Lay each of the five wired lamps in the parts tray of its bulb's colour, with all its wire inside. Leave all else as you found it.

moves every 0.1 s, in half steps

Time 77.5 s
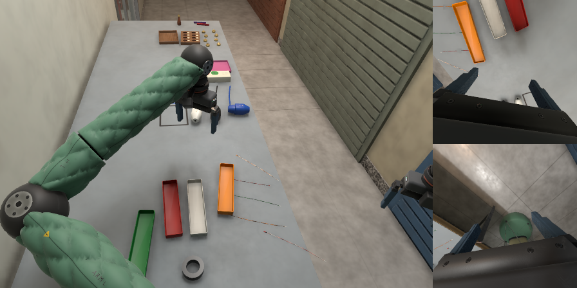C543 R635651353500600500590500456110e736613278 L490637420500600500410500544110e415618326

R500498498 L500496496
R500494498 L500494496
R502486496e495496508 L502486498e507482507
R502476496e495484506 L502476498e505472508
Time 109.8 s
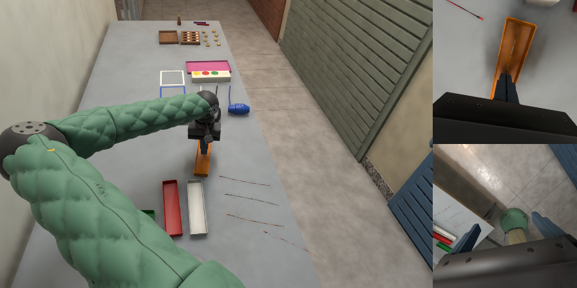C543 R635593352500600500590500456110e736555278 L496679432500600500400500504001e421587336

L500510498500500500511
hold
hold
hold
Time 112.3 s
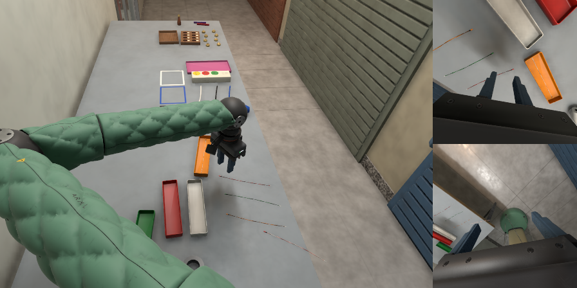C543 R635593353500600500590500456110e736555278 L515663400500600501438499579036e414585327

L528496450500536500500
L528498450500536500500e507496513
L528498450498536500500
L528496450500536500500
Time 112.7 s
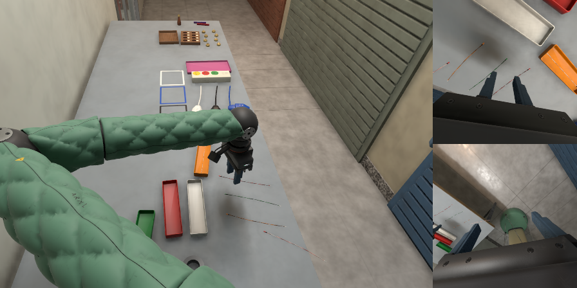C543 R635593353500600500590500456110e736555278 L521663389500600500462499593036e414584327

L529498448500536500500
L529496448500536500500
L528496450500536500500
L528496450500536500500
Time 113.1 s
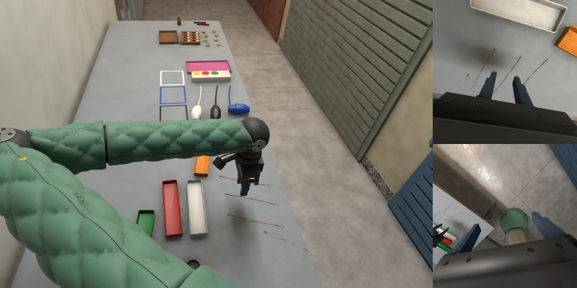C543 R635593353500600500590500456110e736555278 L528663379500600501489499599036e414584327

L529498448500536500500
L526498454498532500500
L524496458498528500500
L519496468500522500500
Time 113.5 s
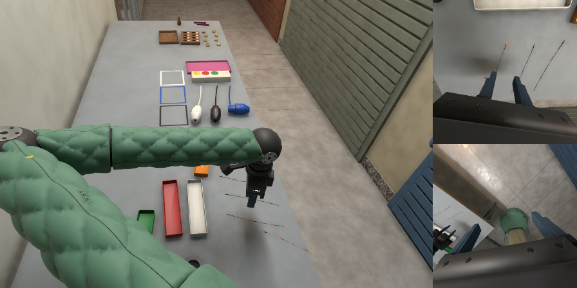C543 R635593353500600500590500456110e736555278 L533663369500600500514500599036e415585329

L512498477500516500500
L507498487500508500500
hold
L500496496
hold
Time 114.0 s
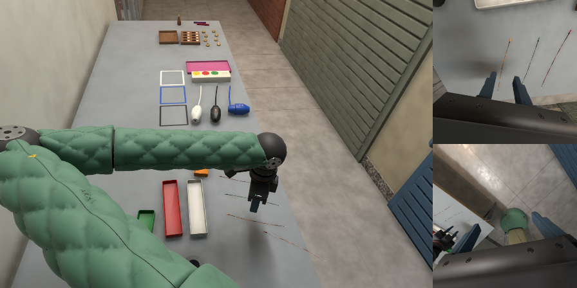C543 R635593353500600500590500456110e736555278 L535663366500600500521500598036e416585330

L502500496500500500479
L507520493
L511544489
L513558487
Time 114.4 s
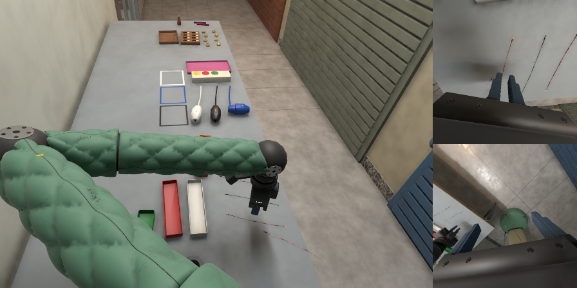C543 R635593353500600500590500456110e736555278 L537670365500600500521500598015e417587332

L513560489
L509558491500498500500e524514526
L505546494500498500494
L500528498
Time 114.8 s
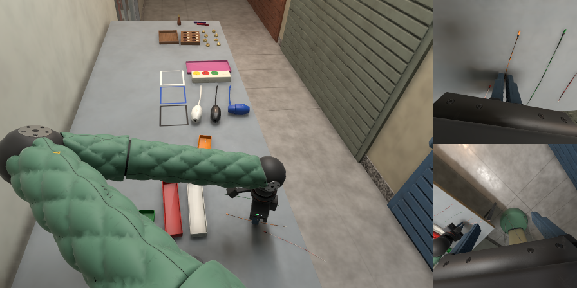C543 R635593353500600500590500456110e736555279 L538682364500600500521500598007e420590335

L498514496
hold
hold
hold
L500502498500500500497
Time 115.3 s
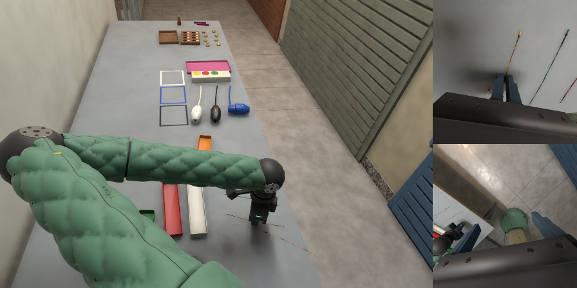C543 R635593353500600500590500456110e736555278 L538683364500600500520500598007e421590336

hold
hold
hold
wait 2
L502490498
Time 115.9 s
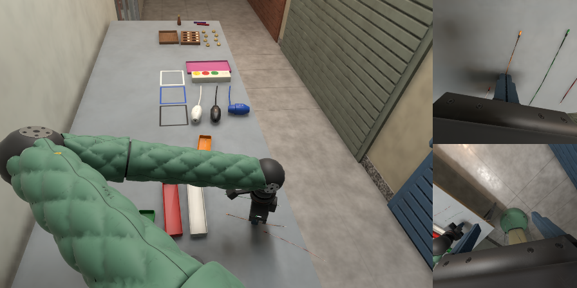C543 R635593353500600500590500456110e736555279 L538683364500600500520500598001e421590336

L500476498
L500454496
L500436498500502500500
L495430508500508500500
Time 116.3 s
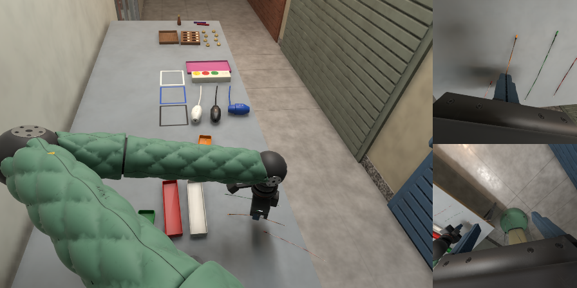C543 R635593353500600500590500456110e736555278 L538674364500600500521500598001e419588334

L488434517500516500500
L481446534500522500500
L474464548500528500500
L469482555500532500500
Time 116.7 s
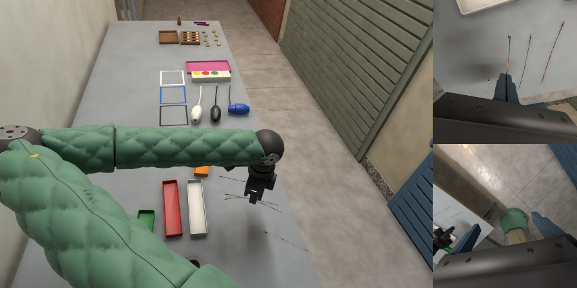C543 R635593352500600500590500456110e736555278 L534664371500600500536500593001e416585330

L467492559502534500500
L464496561502534502500
L464496561500534502500
L464496561500534500500
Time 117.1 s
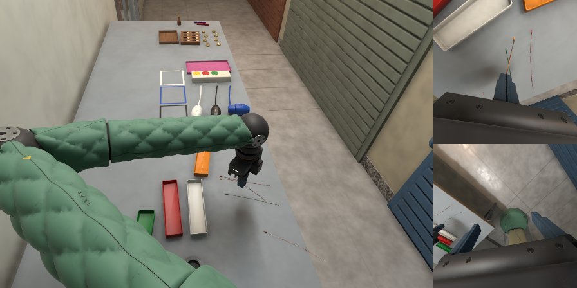C543 R635593353500600500590500456110e736555278 L526663385500600500559501580001e415585329

L464496561502534500500
L464496563502534500500
L466496561502534500500e511494517
L464496561502536500500e513496515
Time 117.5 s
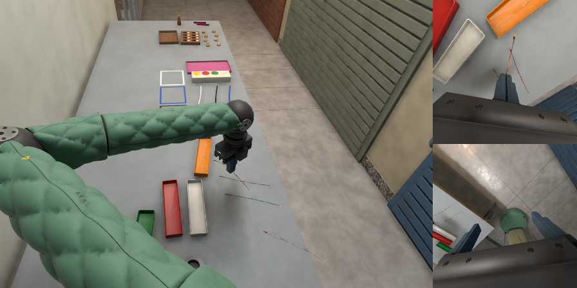C543 R635593353500600500590500456110e736555278 L518663399500600500578500562001e415584329

L464494563502536500500
L464498561500534500500
L467496559500534500500
L465496559502534502500
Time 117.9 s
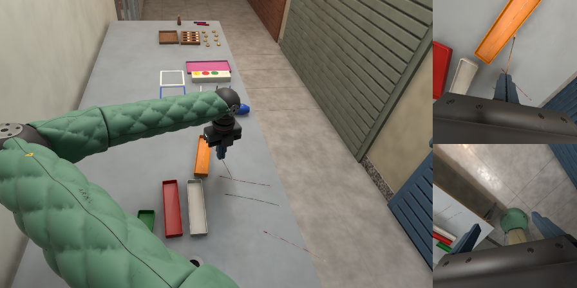C543 R635593353500600500590500456110e736555278 L510663413500600499592500539001e416584330

L464496561502536502500
L466496561502534500500
L466496561502534500500
L469496555500532500500
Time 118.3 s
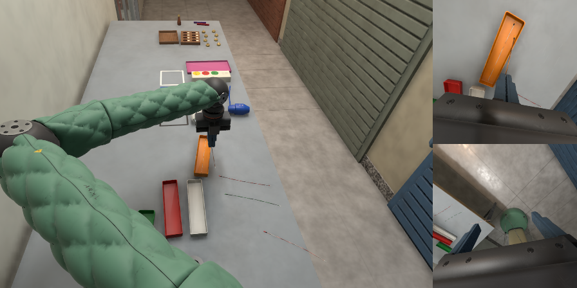C543 R635593353500600500590500456110e736555278 L502663427500600500599500513001e419585334

L472494548500528500500
L479494538502522500500
L484496527502516500500e518498522
L493496511
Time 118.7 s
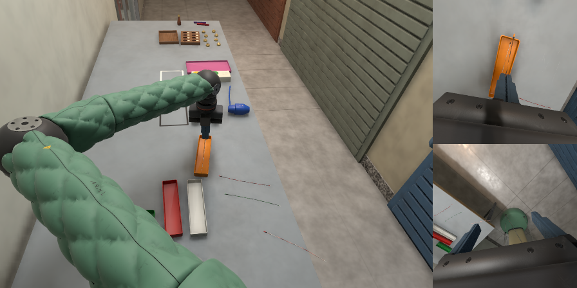C543 R635593353500600500590500456110e736555278 L497663437500600500600500496001e421585336

hold
hold
L500496498
hold
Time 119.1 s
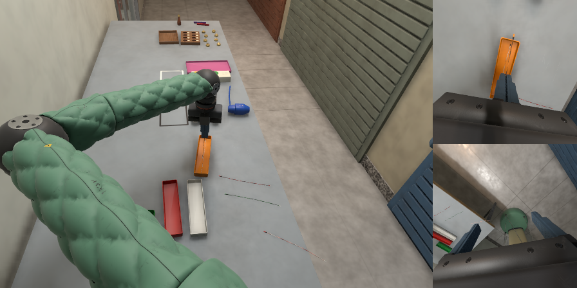C543 R635593353500600500590500456110e736555278 L497663437500600500600500495001e421584337

hold
hold
hold
hold
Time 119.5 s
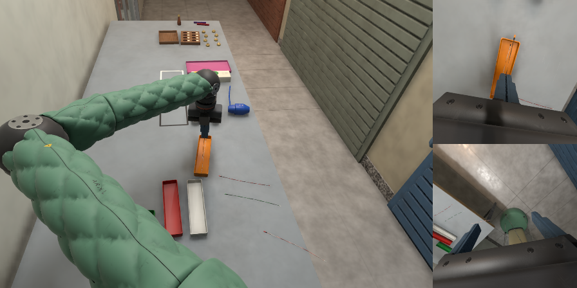C543 R635593353500600500590500456110e736555278 L497663437500600500600500495001e421584337

hold
hold
L498504478500504500500
L496516459
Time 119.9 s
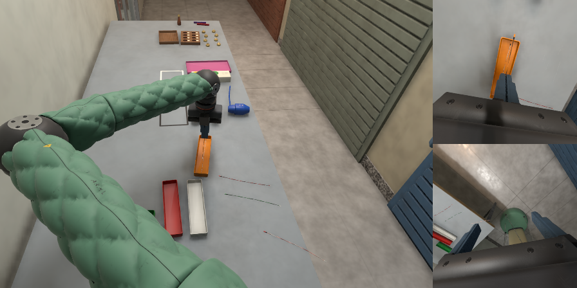C543 R635593353500600500590500456110e736555278 L496664436500600500600500494001e420584336

L495532467502504500500
L497542488
L502548498
L502546500
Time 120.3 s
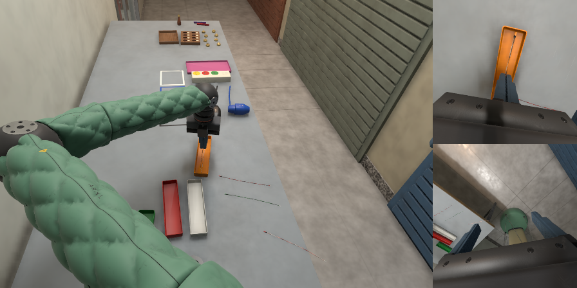C543 R635593352500600500590500455110e736555278 L496673432500600501600500492001e419586334

L502538498
L500528496
L500516496
L500504496500500500511
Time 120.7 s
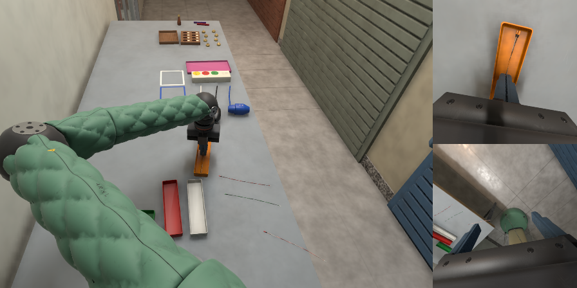C543 R635593353500600500590500456110e736555278 L496680432500600501600500492001e420588335

L500498498
hold
hold
hold
L500496496
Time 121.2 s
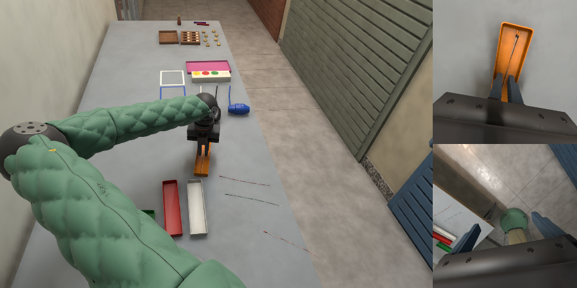C543 R635593353500600500590500456110e736555278 L496681432500600500600500492012e421588336

hold
hold
hold
L500484498
L500470498
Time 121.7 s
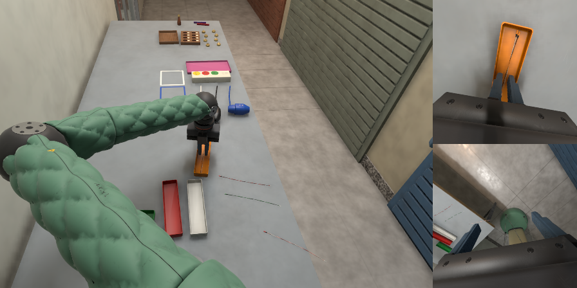C543 R635593353500600500590500456110e736555278 L496679432500600500600500492012e420587335

L502452498
L503438494500498500524
L510432483500492500500
L523434468500486500500
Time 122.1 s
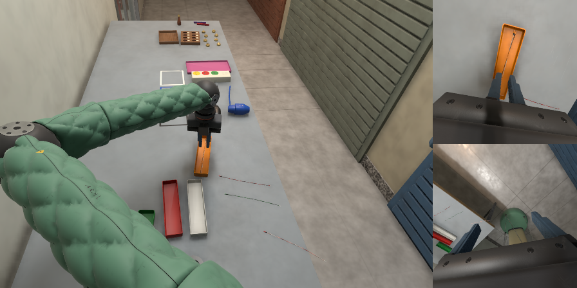C543 R635593353500600500590500456110e736555278 L497667430500600501600500497027e418585333

L538454451500480500500
L548482434500474500500
L557496425500470500500e503498506
L561496421498470500500e507494511
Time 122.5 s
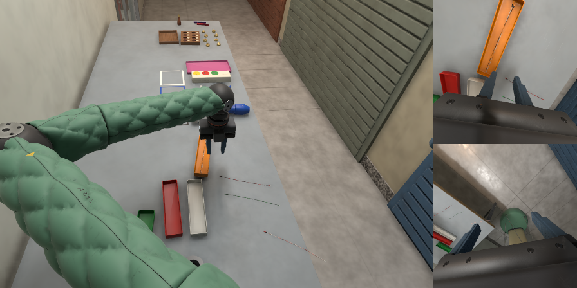C543 R635593353500600500590500456110e736555278 L508663416500600501599500517036e416584331

L562496417498468500500e507500509
L562498415500468500500
L562498415500468500500
L564496415498468500500
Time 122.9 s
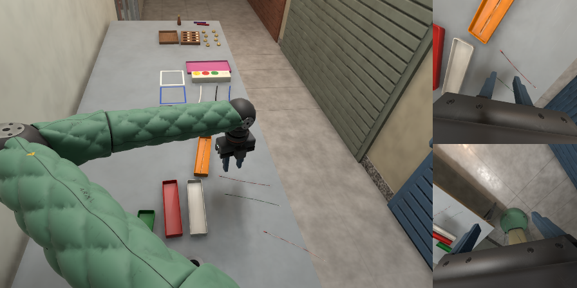C543 R635593353500600500590500456110e736555278 L522663398500600501591500541036e416584331

L564498415498468500500
L562498417500468500500
L562498417500468500500
L562498417498468498500
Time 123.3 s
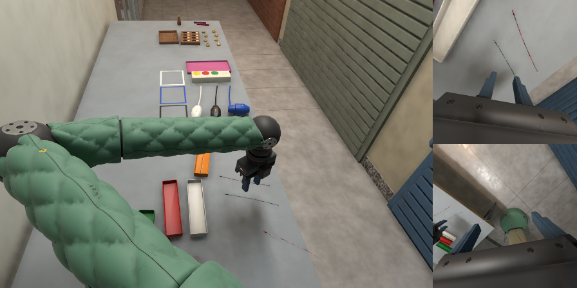C543 R635593353500600500590500456110e736555278 L535663380499600501579500562036e419585334

L564498417498468498500e531502537
L562496417500468500500e538504542
L564496415500468500500
L562498415498468500500
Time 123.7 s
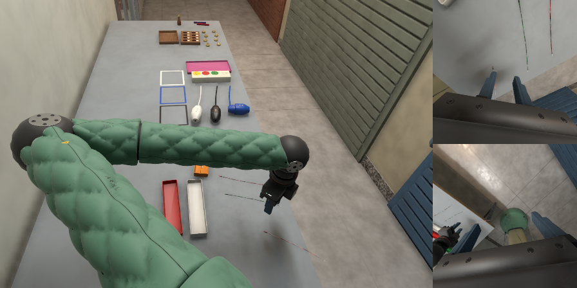C543 R635593353500600500590500456110e736555278 L549663362500600501562500579036e425587341

L557496425500470500500
L550498430500472500500
L539498445498478500500
L527496462498486500500
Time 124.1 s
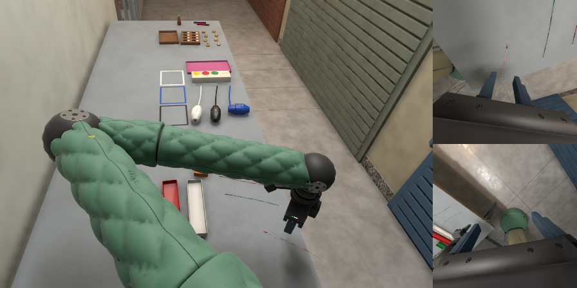C543 R635593353500600500590500456110e736555279 L559663349499600500546500589036e434590349

L516496479500494500500
L505498492
hold
hold
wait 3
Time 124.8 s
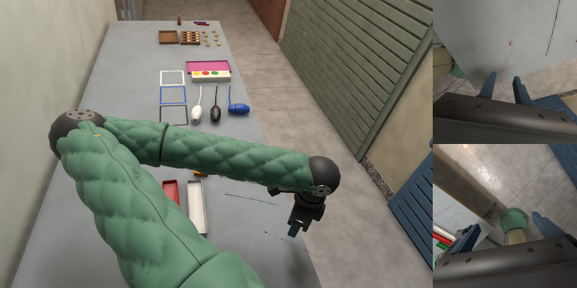C543 R635593353500600500590500455110e736555279 L560663348500600500544500590036e436591351

L500498498
hold
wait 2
L510522495500500500479e515508513
L519546492e526514522
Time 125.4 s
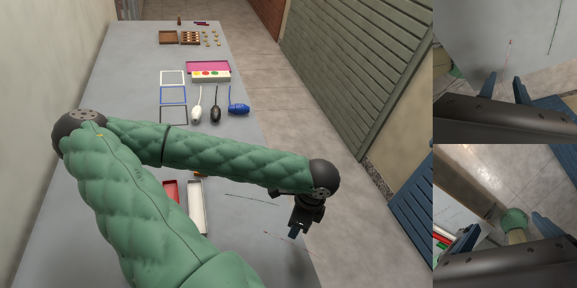C543 R635593352500600500590500456110e736555279 L561667347500600500544500590030e437591352

L523560490500502500500
L519560490
L511554493
L502546496500500498493
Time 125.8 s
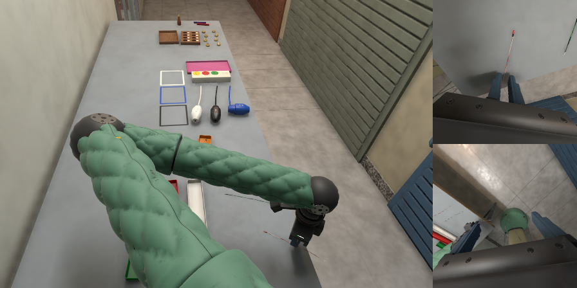C543 R635593353500600500590500456110e735555279 L564680346500600500545500589007e442597355

L500530496
L500514496
hold
hold
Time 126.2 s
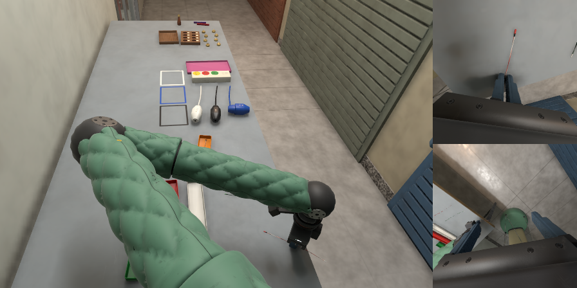C543 R635593352500600500590500456110e736555279 L564683346500600500545500589006e442598355

hold
hold
L502502498500500500497
hold
hold
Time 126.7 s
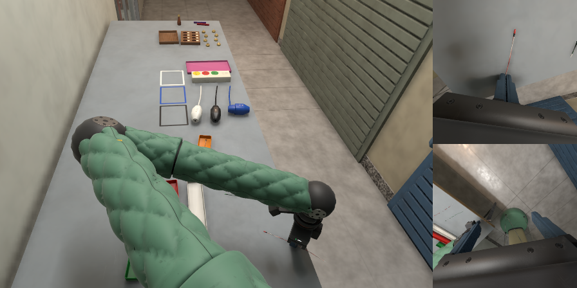C543 R635593353500600500590500456110e735555279 L564683346500600500545500589000e443598355

hold
hold
hold
L500490496
L500476496
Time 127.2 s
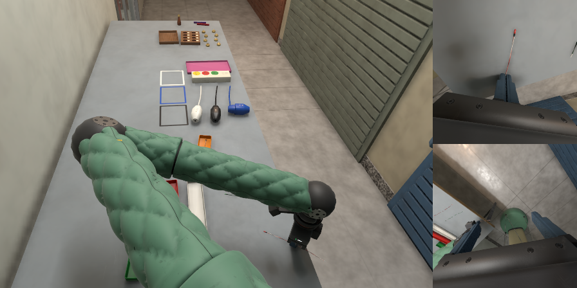C543 R635593353500600500590500456110e736555279 L564683346500600500545500589001e442598355

L502454496
L498440498
L484432503502506500500
L465432509500512500500
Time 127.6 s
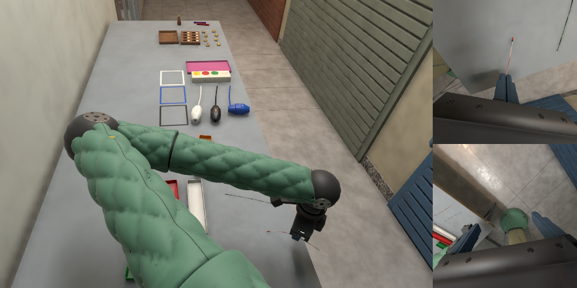C543 R635593353500600500590500456110e736555279 L563671347500600500547500588001e439594353

L444448517500518500500e448464457
L423464525500524500500
L413482530500526500500
L407494532500526502500
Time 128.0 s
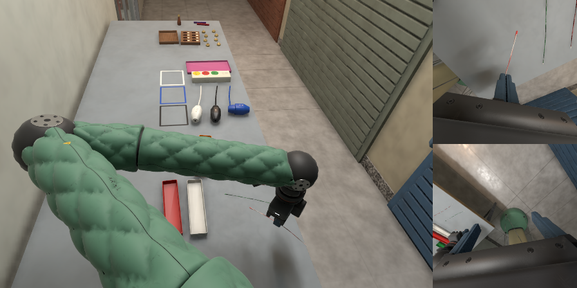C543 R635593352500600500590500456110e736555279 L547663352501600500561500579001e423587339

L405498534500528502500
L403498534500528500500
L403498532502528500500
L409496530502526502500
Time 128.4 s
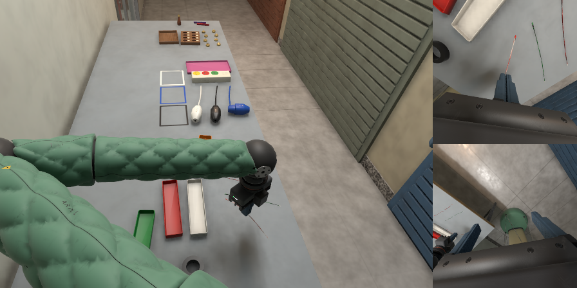C543 R635593353500600500590500456110e736555278 L526663360501600500576500565001e408583319

L442496519500518502500
L479498508500508500500
L498498502
hold
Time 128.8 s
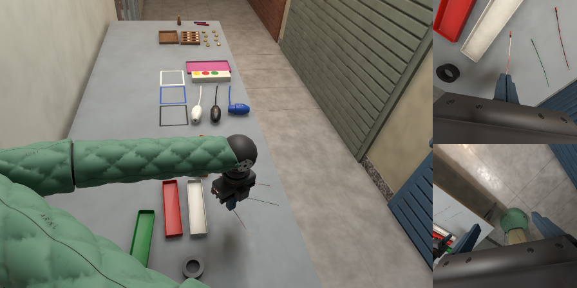C543 R635593353500600500590500456110e736555278 L518663363500600500581500558001e405582313

L500496496
hold
hold
hold
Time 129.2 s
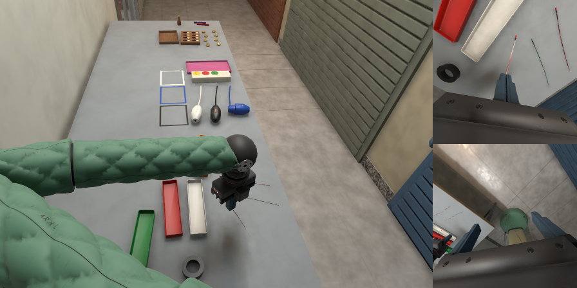C543 R635593353500600500590500456110e736555279 L517663363500600500581500558001e404582312

hold
hold
hold
hold
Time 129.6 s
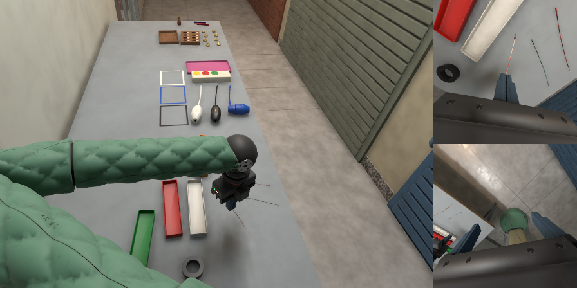C543 R635593353500600500590500456110e736555278 L518663363500600500581500558001e404582312

hold
hold
hold
hold
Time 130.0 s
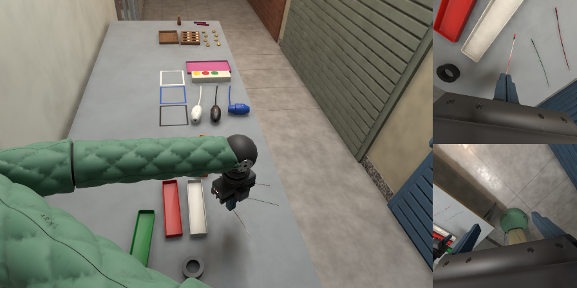C543 R635593353500600500590500456110e736555278 L518663363500600500581500558001e404582312

hold
hold
hold
hold
